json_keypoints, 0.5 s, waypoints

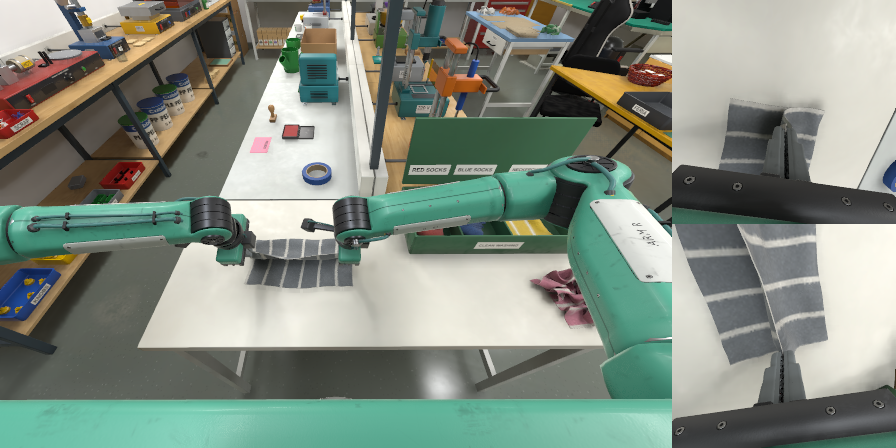R 523 -29 77, 32 1 -95, 95 0 32, 2. L 523 233 77, 32 0 -95, 95 1 32, 2. Base. Head 0 49. Camera 134 1 632, 66 0 -75, 0 -100 0
{"right": {"points": [484.5, -29.6, 190.8, 512.8, -28.7, 73.7, 533.6, -28.8, 80.8]}, "left": {"points": [484.3, 233.2, 190.2, 532.9, 232.9, 80.0, 512.4, 232.7, 73.1]}, "base": [0.0, 0.0, 0.000], "head": [-0.001, 0.849]}

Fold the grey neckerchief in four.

{"right": {"points": [440.8, -28.8, 155.1, 479.9, -28.2, 41.0, 502.4, -28.3, 51.5]}, "left": {"points": [441.2, 233.4, 154.7, 500.8, 232.9, 50.1, 482.6, 232.7, 41.7]}, "base": [0.0, -0.1, 0.000]}
